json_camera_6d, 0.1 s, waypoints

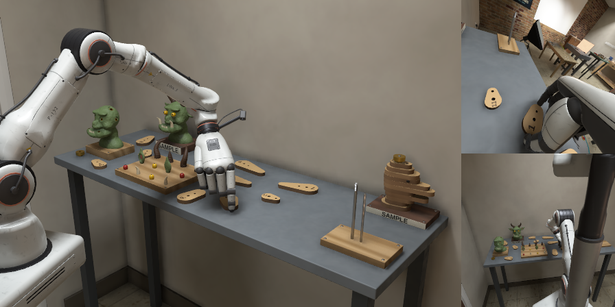R -6 129 1478, 14 93 35, 14 33 -93, 52, tips 22 15 177, 21 115 178, 9 62 100, -14 57 89, -30 57 81. Base. Camera 1513, -1 -94 -35
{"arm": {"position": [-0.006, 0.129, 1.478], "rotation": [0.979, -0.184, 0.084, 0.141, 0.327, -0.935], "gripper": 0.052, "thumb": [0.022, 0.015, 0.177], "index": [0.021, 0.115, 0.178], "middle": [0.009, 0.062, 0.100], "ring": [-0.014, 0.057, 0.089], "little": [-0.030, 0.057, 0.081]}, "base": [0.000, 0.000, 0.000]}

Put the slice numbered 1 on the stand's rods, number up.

{"arm": {"position": [-0.006, 0.131, 1.478], "rotation": [0.979, -0.185, 0.081, 0.140, 0.334, -0.932], "gripper": 0.037, "thumb": [0.022, 0.022, 0.176], "index": [0.022, 0.109, 0.178], "middle": [0.009, 0.062, 0.097], "ring": [-0.014, 0.057, 0.086], "little": [-0.029, 0.057, 0.078]}, "base": [0.000, 0.000, 0.000]}
